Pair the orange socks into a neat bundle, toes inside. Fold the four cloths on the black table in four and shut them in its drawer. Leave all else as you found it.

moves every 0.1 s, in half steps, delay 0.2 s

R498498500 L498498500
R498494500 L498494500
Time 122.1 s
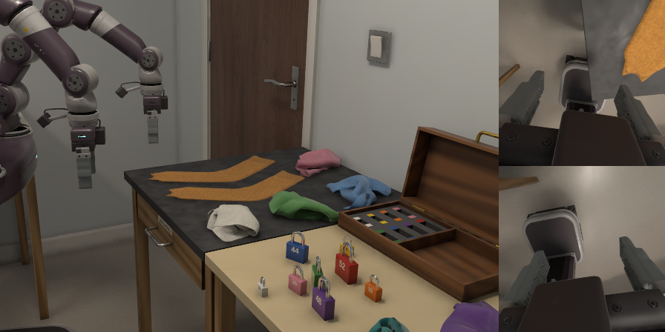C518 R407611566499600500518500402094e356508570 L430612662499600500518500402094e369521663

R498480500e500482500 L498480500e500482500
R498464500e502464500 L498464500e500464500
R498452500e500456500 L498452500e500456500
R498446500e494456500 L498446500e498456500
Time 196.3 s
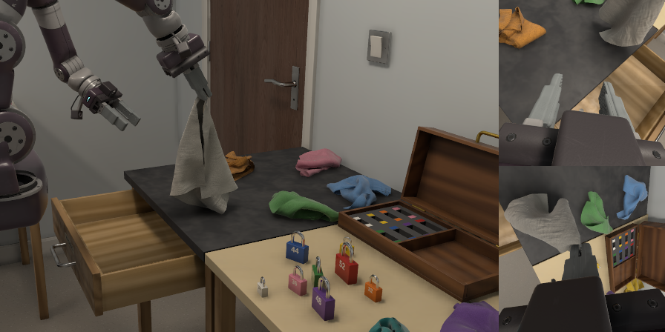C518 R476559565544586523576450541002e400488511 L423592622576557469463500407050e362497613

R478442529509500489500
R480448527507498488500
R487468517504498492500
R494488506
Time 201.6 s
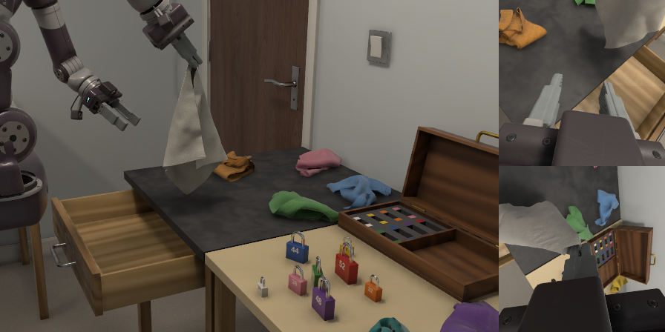C518 R471544574554579529574439527002e394486507 L423592622577557470463500407050e362497613

R504498504519528511500 L500500496500496498500
R504498504519526511500 L500498496500496496500
R504498504519526509500 L500498494
R504498504519528509500 L500498494498498498500
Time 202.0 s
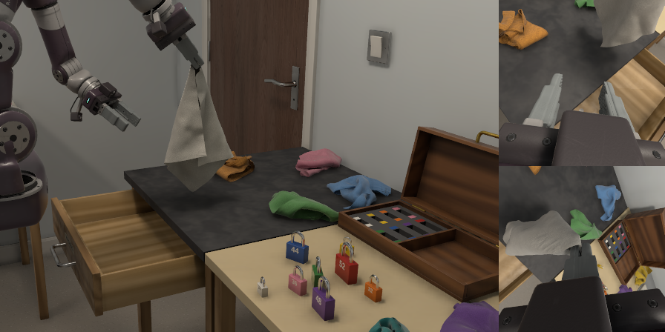C518 R472544575554579529582442505002e395487508 L424592621578555471465500406050e362497613

R504498506519528511500 L502500494498498498500
R504498506519528511500 L502500496498496496500
R504498504519526511500 L502498494
R504498504519526509500 L500498494500498498500
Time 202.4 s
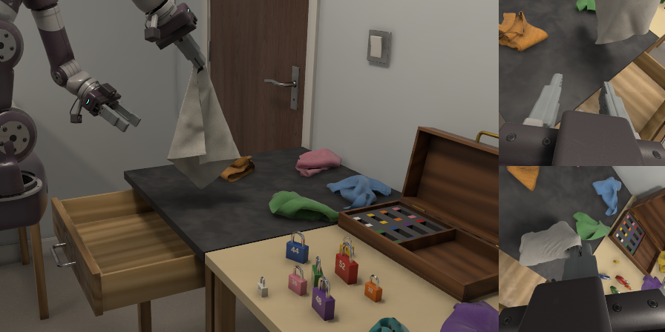C518 R474544577554579529584451476002e396487510 L424592620580553472468500405050e362498614

R504498504519528509500 L502500494500498496500
R502498506519528511500 L502500494500496496500
R504498506519526511500 L502500494498496498500
R504498504519526509500 L502498492498498498500
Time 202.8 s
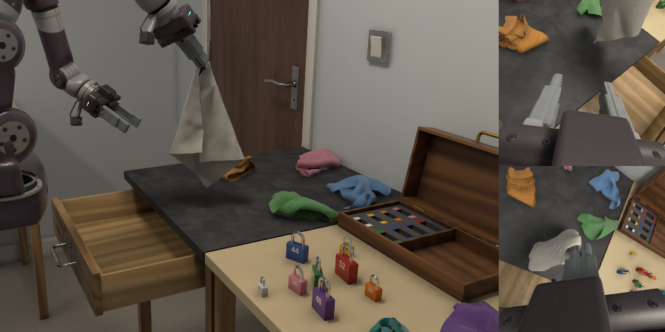C518 R475544578554579529580463452002e397487511 L425592619582551474470500405050e363498613

R504498504519528509500 L502498492500496496500
R502498504519528511500 L502498492500494496500
R502498504519528511500 L504500492498496496500
R504498504519528511500 L506500492498496496500
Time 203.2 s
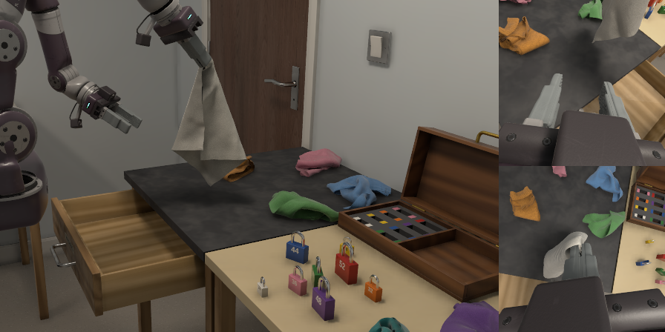C518 R476544580554579529570477432002e398488513 L426592618584549476473500404050e363499613

R504500506519526509500 L506500492500494498500
R504500506519526509500 L507498490500494498500
R504498504519526511500 L507500490500496496500
R504496504519528511500 L509500491500496496500
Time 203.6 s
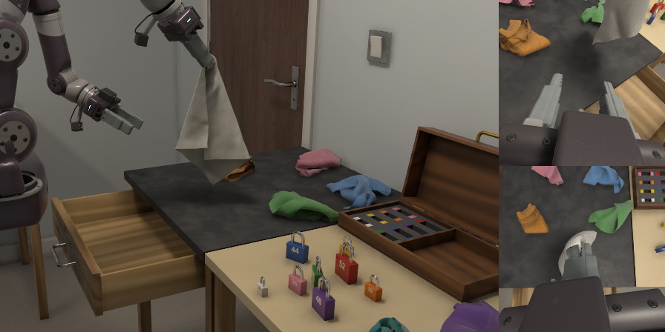C518 R477545582554579529555493417002e400488514 L428593617586547479476500403050e365499612

R504498504519528511500 L509500491498494496500
R502498506519526509500 L509500489498494496500
R502498506519526509500 L509500489500496496500
R504498504519528511500 L509498489500496496500
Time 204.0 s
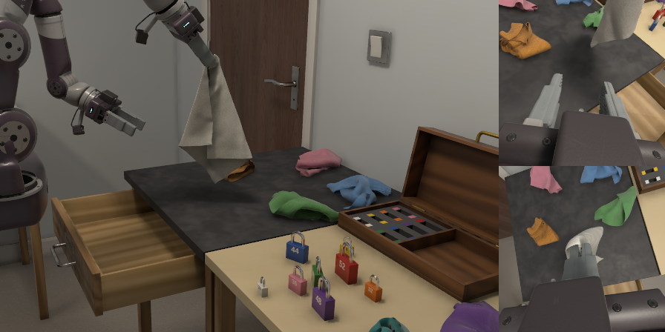C518 R478544583554579529536510407002e401489515 L430593615588545482480500402050e367500612

R504498504519528511500 L509498489498494496500
R504498504519528509500 L511500491498494496500
R504498504519526509500 L509500491500496496500
R504498506519526511500 L509500491500496496500
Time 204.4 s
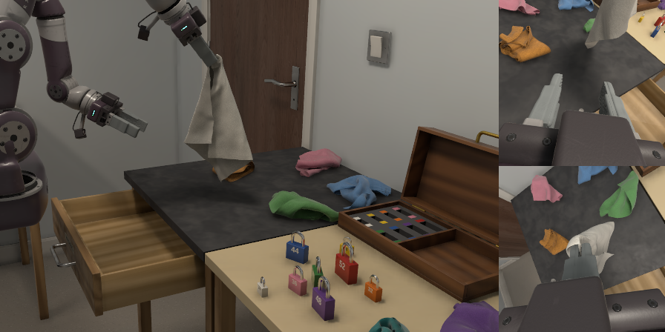C518 R479544584554579529514525404002e402489517 L432593613590542485484500401050e369502610

R502498506519528511500 L509500489500494498500
R502498506519528509500 L509500489500494498500
R504498504519526509500 L507498488500496496500
R504498504519528511500 L507498490500496496500
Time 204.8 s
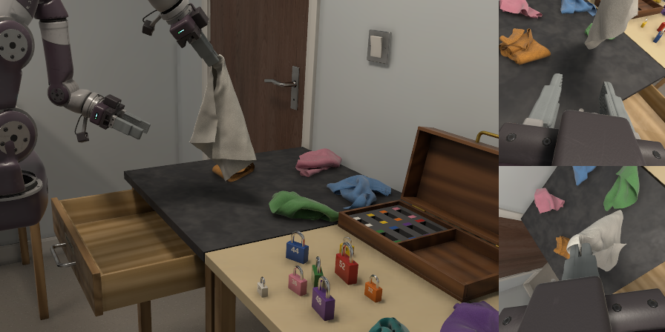C518 R480544586554579529494538408002e403489518 L434594611591541489487500401050e371502609

R504498504519528511500 L509500491500496496500
R502496504519526509500 L509500489498496496500
R502498504519526509500 L507500488498496496500
R502498504519528511500 L507498490500496496500
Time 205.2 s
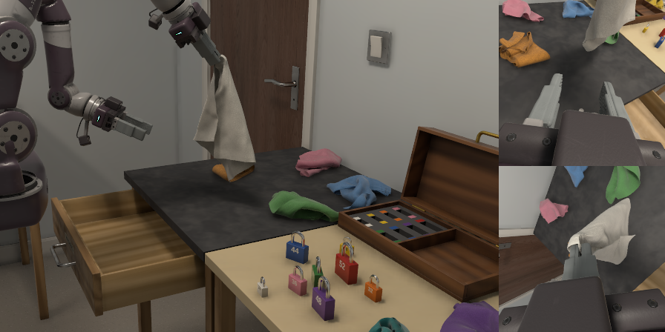C518 R481544588554579529470551419002e404490519 L437594609592538492491500400050e374504607

R504498506519528511500 L509498491500494496500
R504498506519526509500 L509500489500494496500
R504498504519526509500 L509500489500496496500
R502498504519528511500 L509500489500496496500
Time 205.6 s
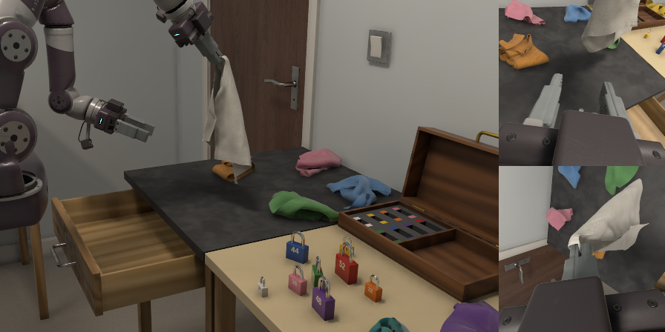C518 R482544589554579529452557433002e405491521 L438594607593535495495500400050e376505606

R502498504519528511500 L509500489500496496500
R504498506519528511500 L507500488500496496500
R504498506519528509500 L507498488500496496500
R502498504517524509500 L507498490500496498500
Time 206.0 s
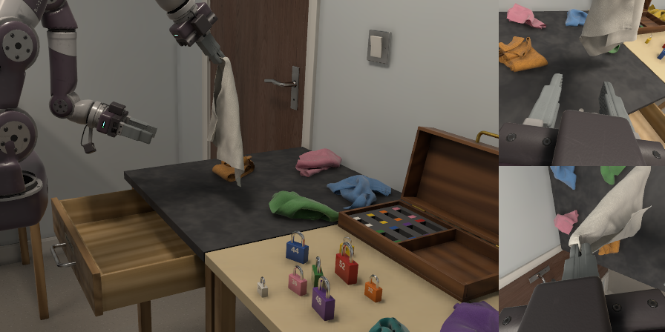C518 R483544591554579529434561457002e407492522 L441595605595532498498500400050e380507603

R500498502512516505500 L504500492
R498498500504506502500
R498498498
L498498500
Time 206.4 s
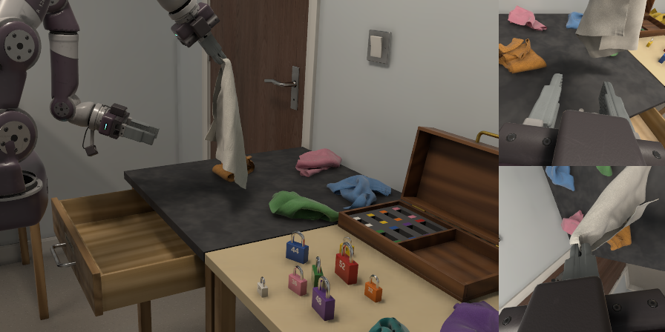C518 R484544591554579529427561471002e407492523 L442595603595531500500500400050e381508601

hold
hold
hold
hold
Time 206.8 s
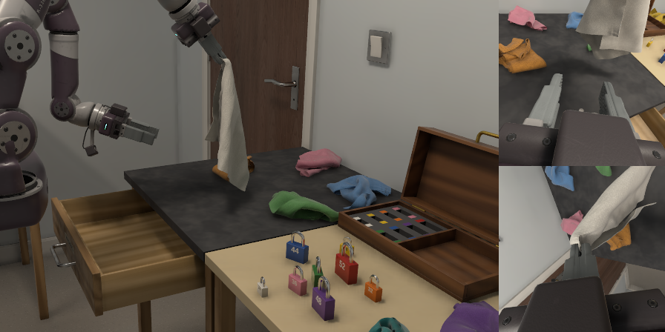C518 R484544591554579529427561471002e407492523 L442595603595531500500500400050e381508601

hold
hold
hold
hold
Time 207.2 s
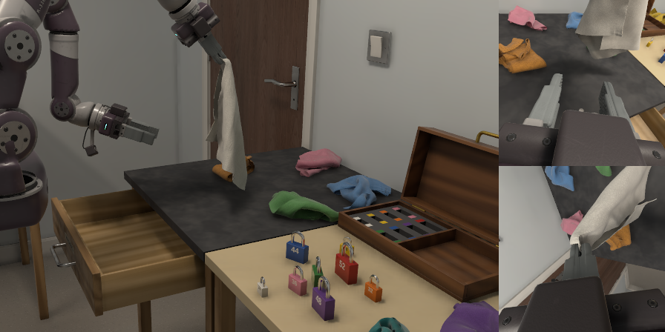C518 R484544591554579529427561471002e407492523 L442595603595531500500500400050e381508601

hold
hold
hold
hold
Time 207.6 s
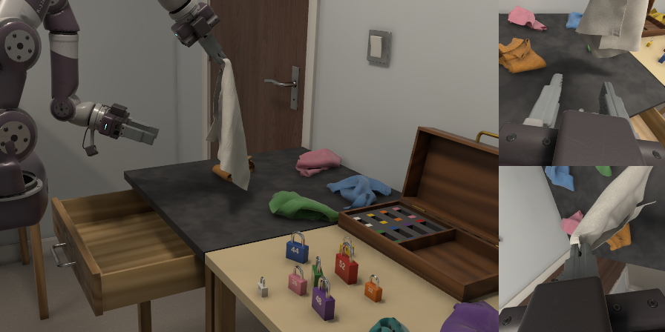C518 R484544591554579529427561471002e407492523 L442595603595531500500500400050e381508601

hold
hold
hold
hold
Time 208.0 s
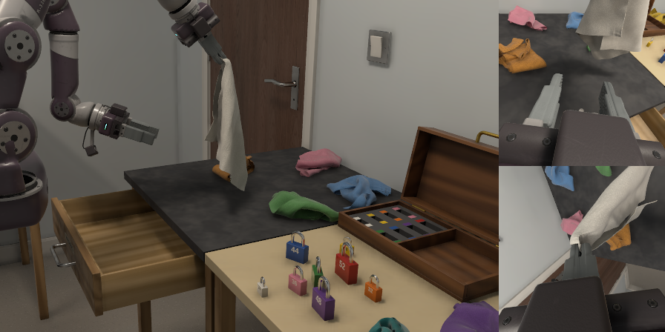C518 R484544591554579529427561471002e407492523 L442595603595531500500500400050e381508601

hold
hold
hold
hold
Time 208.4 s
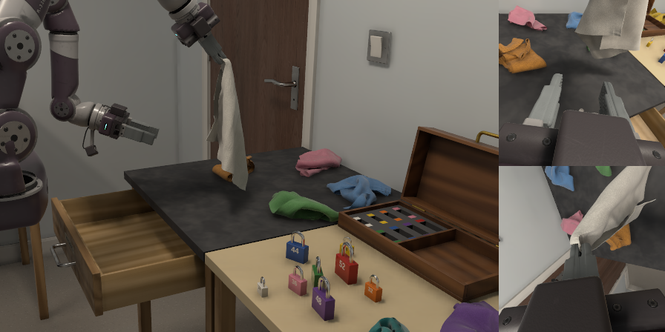C518 R484544591554579529427561471002e407492523 L442595603595531500500500400050e381508601

hold
hold
hold
hold
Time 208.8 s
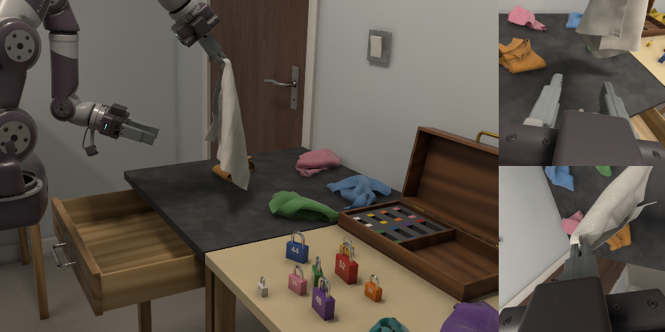C518 R484544591554579529427561471002e407492523 L442595603595531500500500400050e381508601

hold
hold
hold
hold
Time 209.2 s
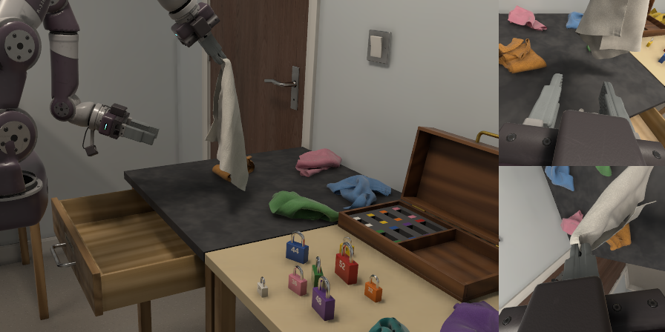C518 R484544591554579529427561471002e407492523 L442595603595531500500500400050e381508601

hold
L502496494500498498500
L518484473500486498500
L533472450500476498500
L538468440500472498500
L540468444500470498497
